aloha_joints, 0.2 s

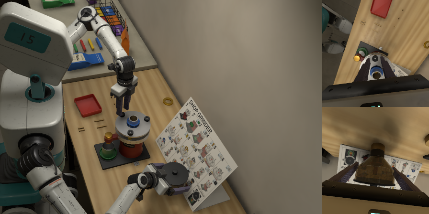R joints 48 51 -72 107 -163 37 -125, 603 -155 77, 78 34 -53, -40 92 1, 128. L joints 123 34 -111 111 -66 80 -157, 398 130 231, 0 0 -100, 73 69 0, 40. Torso joints 312. Base. Camera 171 -1042 1434, 23 68 -70, 97 -21 12
[2.138, 0.602, -1.931, 1.940, -1.144, 1.402, -2.739, 0.31, 0.841, 0.888, -1.249, 1.862, -2.842, 0.648, -2.179, 1.00, 0.312, 0.000, 0.000, 0.000]

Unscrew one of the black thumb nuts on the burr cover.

[2.122, 0.597, -1.964, 1.962, -1.173, 1.357, -2.763, 0.31, 0.910, 0.917, -1.249, 1.919, -2.756, 0.701, -2.208, 1.00, 0.310, 0.000, 0.000, 0.000]
